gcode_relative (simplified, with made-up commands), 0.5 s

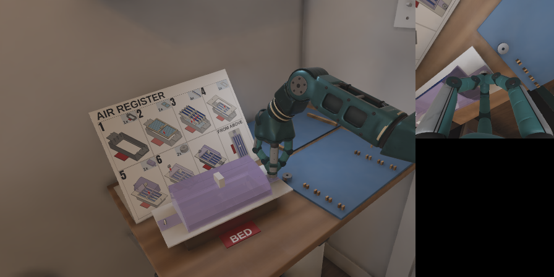R 356 94 82, 1 6 -100, -88 -47 -3, 0, tips 0 -7 149, 6 3 149, -4 2 150. Base. Camera -157 422 525, 83 -27 -49, -37 -92 -12

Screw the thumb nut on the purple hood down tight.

G91 G1 X0.5 Y0.8 Z10.4 A-0.1 B-0.3 C11.5 S33.2
M100 (thumb) 0.0 0.9 0.2
M100 (middle) 0.0 -1.0 -1.7
